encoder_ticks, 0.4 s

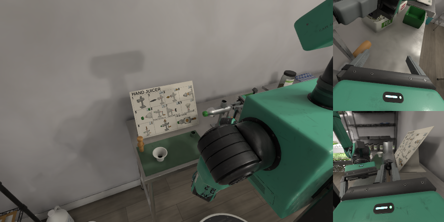R joints 29 50 -44 80 -28 72 -113, 563 -251 145, 1 100 1, 99 -1 16, 19. L joints 16 -7 -49 89 -149 50 -28, 481 -266 49, 27 -81 -52, -95 -31 -1, 110. Torso joints 768. Base. Camera -125 473 796, 75 -29 -60, -37 -93 -1
2374,2620,1551,2954,1726,2871,768,19,2225,1963,1495,3057,349,2617,1732,110,768,0,0,2048

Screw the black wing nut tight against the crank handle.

2449,2661,1416,2960,1812,2839,1306,8,2225,1964,1495,3057,350,2617,1732,110,768,0,0,2048
